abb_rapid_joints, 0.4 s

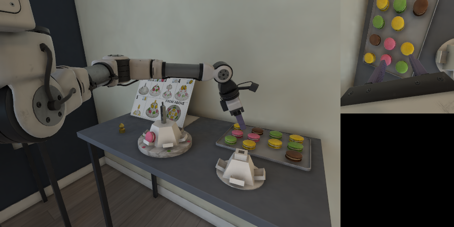R joints -20 94 95 91 94 61 5, 801 -313 957, 26 -35 -90, -95 -24 -18, 62. Torso joints 682. Base. Camera 104 -311 1225, 87 38 -32, 39 -92 -5
MoveAbsJ [-20.3,94.2,94.8,91.1,94.2,60.6,5.0], vmax, fine, tool0;
g_MoveTo 61.6;
Set_torso [682.4];
Set_base [0.0,0.0,0.0];

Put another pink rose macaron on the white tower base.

MoveAbsJ [-10.4,90.5,94.5,74.1,91.1,61.2,-1.7], vmax, fine, tool0;
Set_base [-0.3,-0.1,0.0];
